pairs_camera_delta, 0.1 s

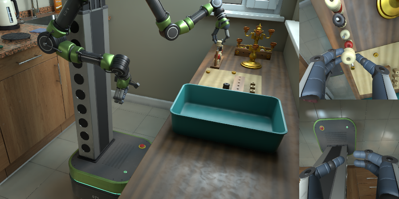R -145 8 1347, -15 86 49, -29 43 -85, 19, tips 0 -19 130, 12 18 131, -12 17 130. L 457 -376 1721, -3 89 46, 73 33 -59, 26, tips 0 22 145, 12 -21 147, -12 -22 146. Base. Camera 1376, 3 -89 -46

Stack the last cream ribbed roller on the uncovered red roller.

R: position x=+0 y=+0 z=+0 grip=+1 thumb thumb_x=+0 thumb_y=+0 thumb_z=+0 index index_x=+0 index_y=+0 index_z=-1 middle middle_x=+0 middle_y=+0 middle_z=+0 | L: position x=+0 y=+2 z=+1 rotation rx=+0.1 ry=-0.1 rz=-0.1 grip=-16 thumb thumb_x=+0 thumb_y=-9 thumb_z=-2 index index_x=+0 index_y=+9 index_z=-3 middle middle_x=+0 middle_y=+6 middle_z=-2 | base forward=+0 left=+0 turn_left=+0.0
